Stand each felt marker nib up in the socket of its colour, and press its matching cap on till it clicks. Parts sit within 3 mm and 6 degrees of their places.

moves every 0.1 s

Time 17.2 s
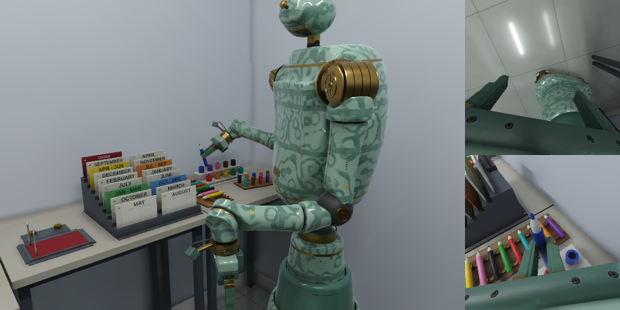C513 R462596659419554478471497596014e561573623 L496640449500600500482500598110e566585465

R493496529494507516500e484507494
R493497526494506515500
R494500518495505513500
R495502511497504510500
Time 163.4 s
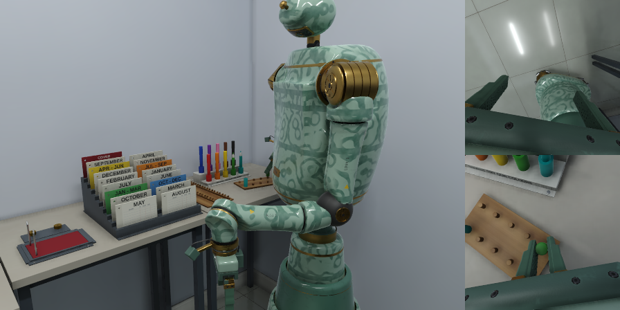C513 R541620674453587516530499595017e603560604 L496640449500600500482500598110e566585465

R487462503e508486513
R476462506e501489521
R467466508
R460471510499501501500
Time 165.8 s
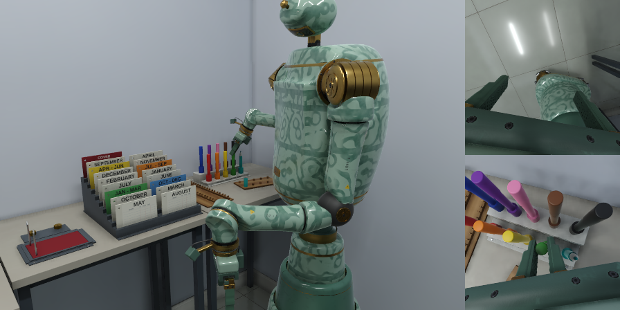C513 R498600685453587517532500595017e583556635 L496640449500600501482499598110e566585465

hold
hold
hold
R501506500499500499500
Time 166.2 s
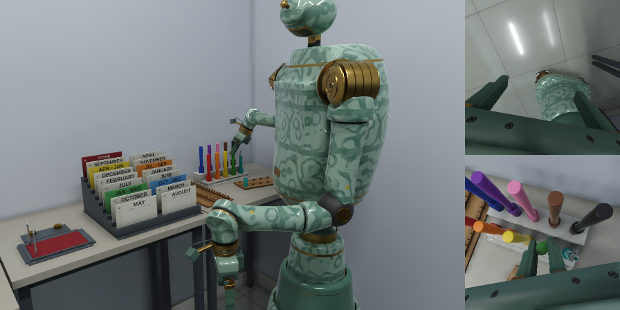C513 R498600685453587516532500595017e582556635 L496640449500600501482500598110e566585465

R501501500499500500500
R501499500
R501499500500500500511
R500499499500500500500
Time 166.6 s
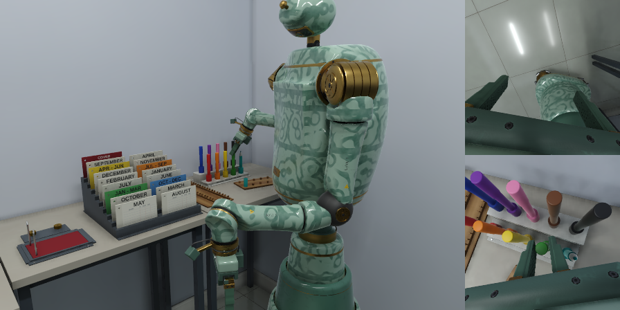C513 R498600686453587516532500595028e583556635 L496640449500600500482500598110e566585465

R500498499
hold
R501498500
R504489499
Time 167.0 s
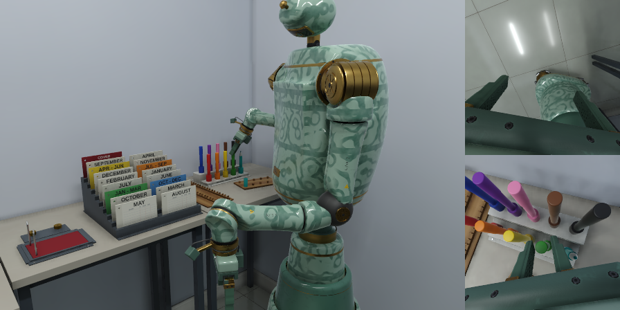C513 R499599685453587516532501595028e583555635 L496640449500600500482500598110e566585465

R507478497e508492502
R511467494e513487502
R515463489500499500500e519483500
R519472477e524489490
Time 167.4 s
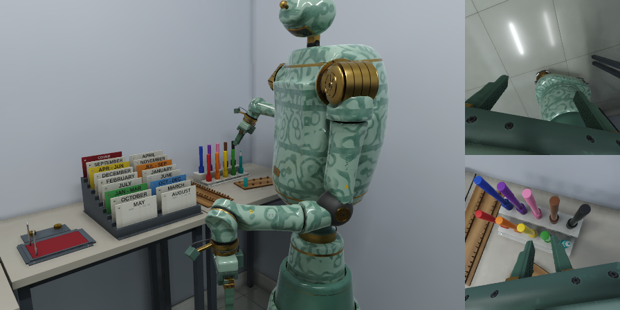C513 R504585682453587516532500595028e589550635 L496640449500600500482500598110e566585465

R522487464e522507474
R520503456e520517463
R517517454e517519458
R513526456e514518457
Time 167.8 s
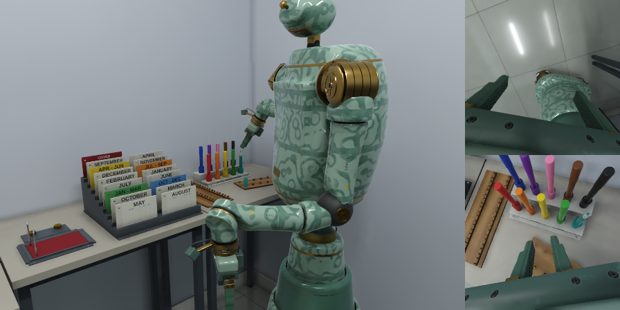C513 R512588664453587516532500595028e598555621 L496640449500600500482500598110e566585465

R509530457499499500500e509519455
R503532460e503520456
R499536462500499500500e496520457
R496538470e494517463
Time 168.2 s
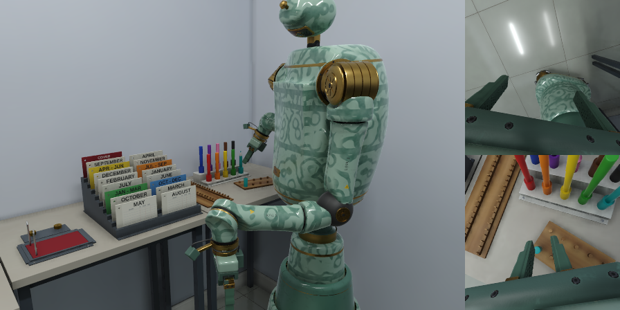C513 R513603647452587515531500595028e600563602 L496640449500600500482500598110e566585465

R495537478e495511474
R497530487e495507484
R499522494e496505490
R500512499e497503496
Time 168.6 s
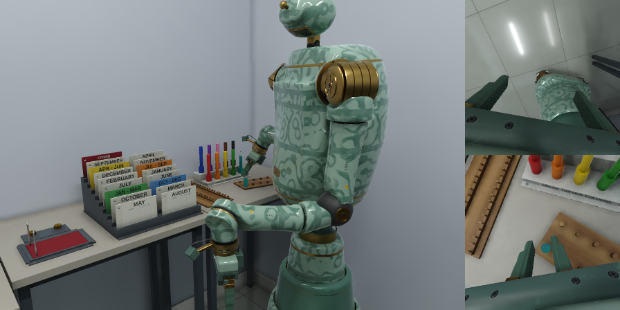C513 R512615642453587515530500595028e598567593 L496640449500600500482500598110e566585465

R501504500500499499500e499501499
hold
R500499500500500500500
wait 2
R500500501
hold
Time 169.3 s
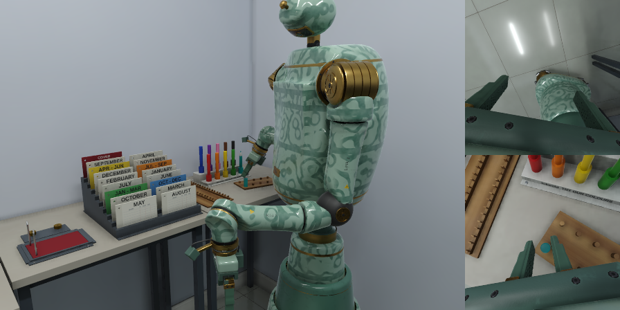C513 R512616642453587515530500595028e598568593 L496640449500600500482500598110e566585465

R500499501
hold
hold
hold
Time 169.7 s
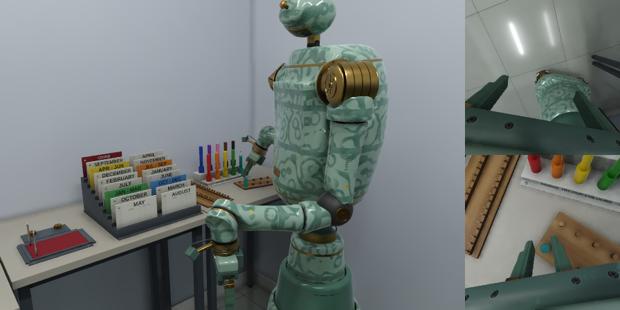C513 R512615642453587515530500595028e598568593 L496640449500600500482500598110e566585465

R501512500
R501523501
R501522500
R501515500
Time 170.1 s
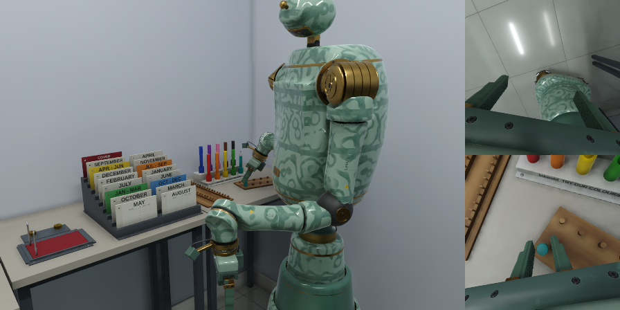C513 R513623642453587515530500596028e596569591 L496640449500600500482500598110e566585465

R501508500
R500503500
hold
hold
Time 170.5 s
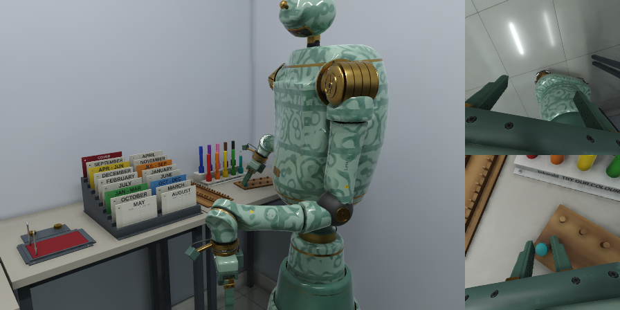C513 R513625642453587515530500595028e596569591 L496640449500600500482500598110e566585465

R500500500500500500472
hold
hold
hold
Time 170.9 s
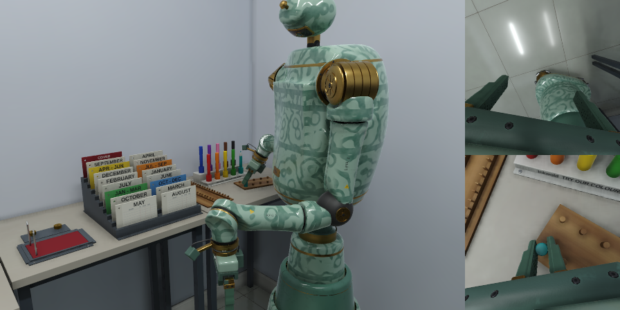C513 R513625642453587515530500595017e596569591 L496640449500600500482500598110e566585465

R501498500
R501488500
R500476501
R499465509500501500500e505494516
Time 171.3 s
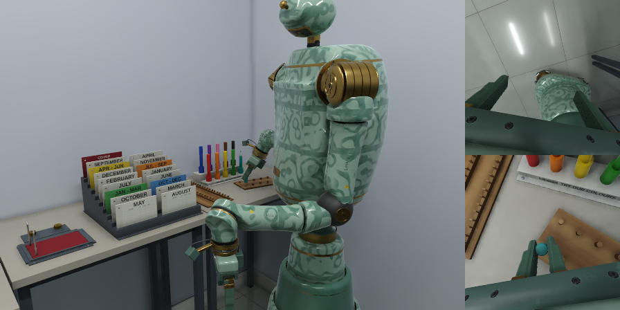C513 R513618643453587515530500595017e597568592 L496640449500600500482500598110e566585465

R499460519e505491527
R499463532e503487539
R499467543e499485546
R499474549e495485546
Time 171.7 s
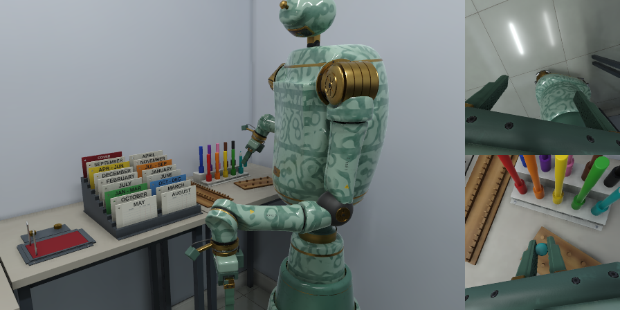C513 R512602658453587515531500595017e598563608 L496640449500600500482500598110e566585465

R498477552500501500500e492484543
R498480553e488485539
R498482552
R497484550
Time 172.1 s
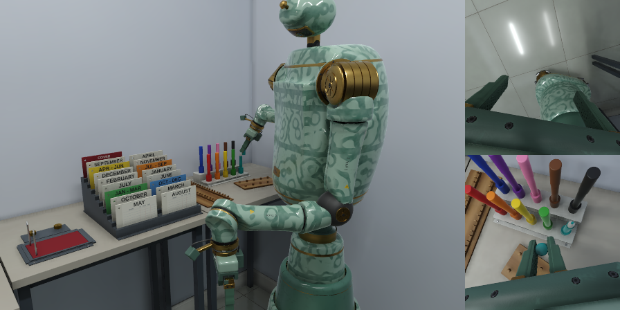C513 R511594681453587515531501595017e593556626 L496640449500600500482500598110e566585465

R496487546501501500500
R495493535
R494498523
R496500511
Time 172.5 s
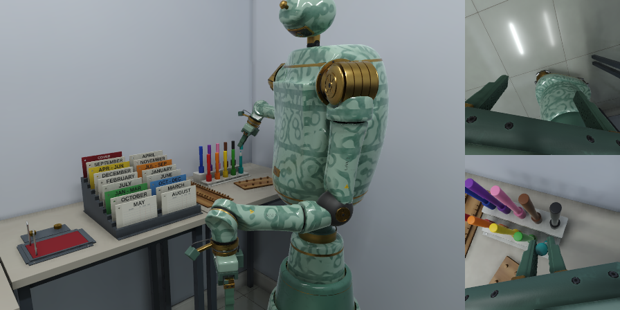C513 R508591694453587515532500595017e587552636 L496640449500600500482500598110e566585465

hold
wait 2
R500500500
hold
R500502500
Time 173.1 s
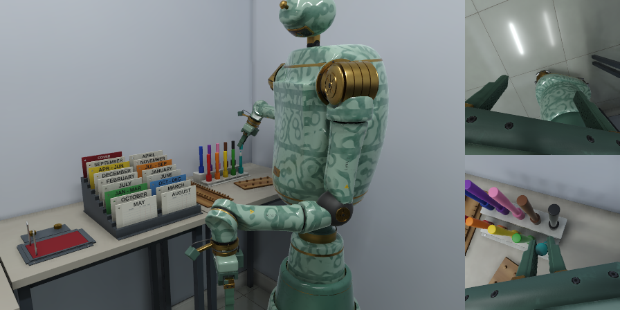C513 R508591694453587516532500595017e586552636 L496640449500600500482500598110e566585465

R499506499
R499511499499500501500e495509496
R499515500
R500517500
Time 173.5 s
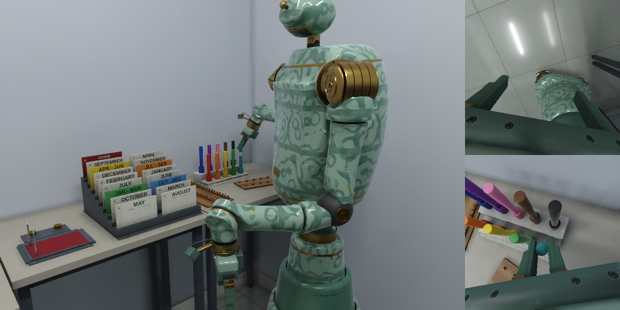C513 R507596694452587515532501595017e584555635 L496640449500600500482500598110e566585465

R501516500
R501515499500500499500
R500512500500500498500
R501513500
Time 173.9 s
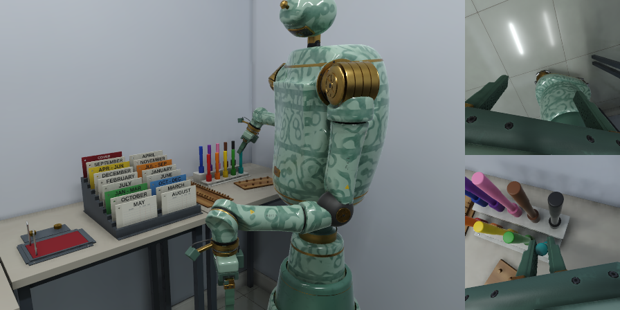C513 R508600694453587516532500595017e583556634 L496640449500600501482499598110e566585465

R501513500
hold
hold
R501507501
R501502501499500500500
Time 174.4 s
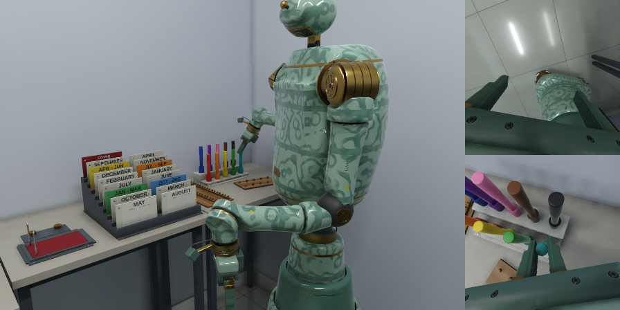C513 R508600694453587516532500595017e584556634 L496640449500600500482500598110e566585465

R500500501
R500500500500500500511
hold
R500499500
hold
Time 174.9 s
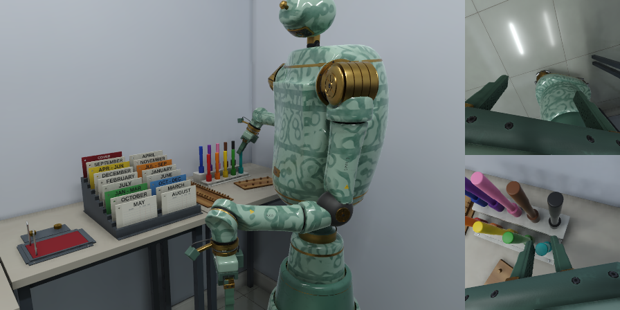C513 R508600694453587515532501595028e584556634 L496640449500600500482500598110e566585465

R502498499
R509493496
R519487493
R530481487
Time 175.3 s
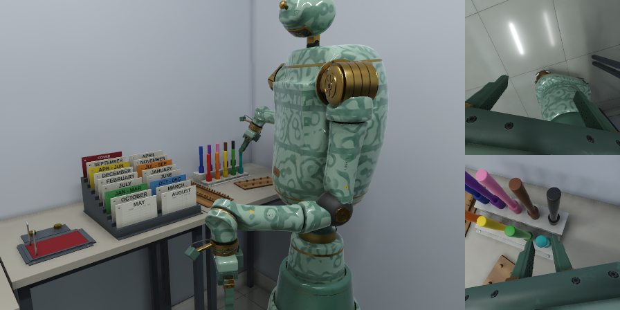C513 R512597693453587516532500595028e588555632 L495640449500600500482500598110e566585465

R537476482e532489480
R540475478e532490476
R538476476e526497472
R528482481e517500477
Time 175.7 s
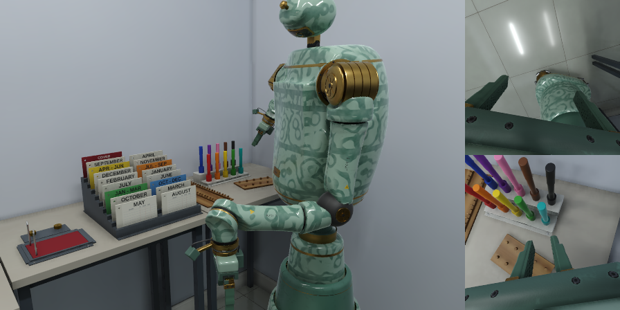C513 R528587684452587516532500595028e601552622 L496640449500600500482500598110e566586465

R518488487e512497485
R510494493
hold
hold
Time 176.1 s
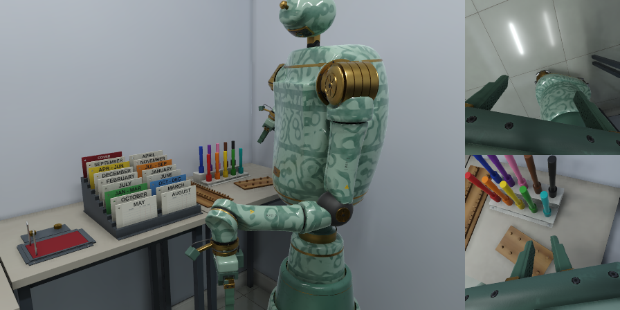C513 R533583680452587516532500595028e605551617 L496640449500600500482500598110e566585465

hold
hold
hold
hold
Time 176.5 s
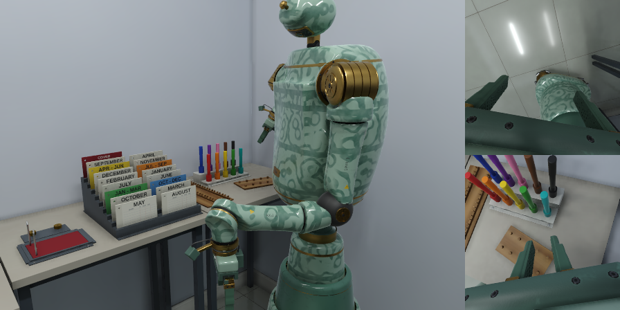C513 R533584681452587515532501595028e605551617 L496640449500600500482500598110e566585465

hold
hold
hold
hold
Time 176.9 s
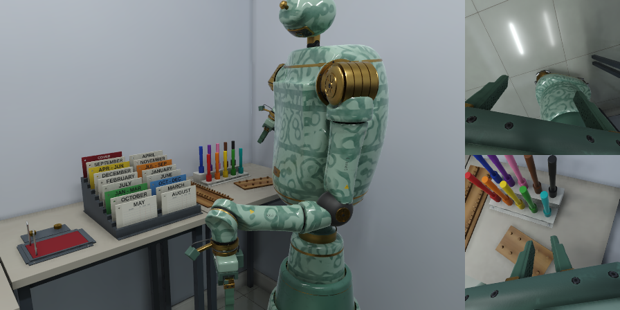C513 R533584681452587515532501595028e605551617 L496640449500600500482500598110e566585465

done
